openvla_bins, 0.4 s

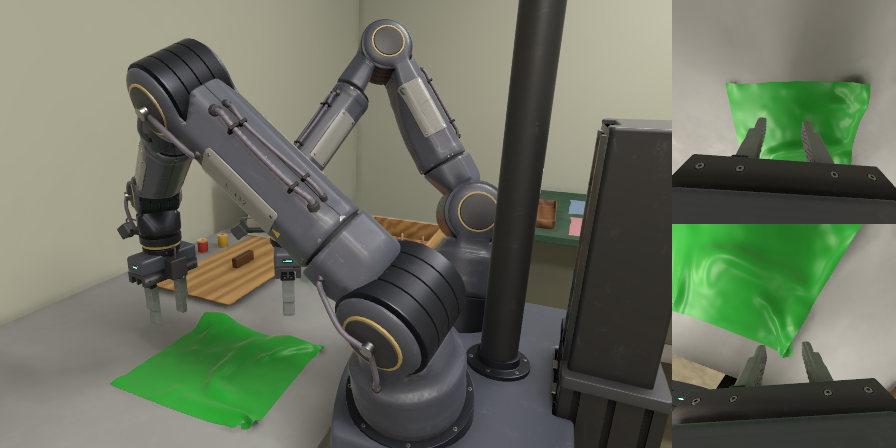R -90 149 871, -1 95 30, -10 -30 95, 45. L -308 161 842, -1 95 30, 55 -24 80, 45. Base. Camera 510, 1 -95 -30

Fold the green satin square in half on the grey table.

128 153 103 128 176 143 105 125 140 146 127 116 125 104 128 128 128
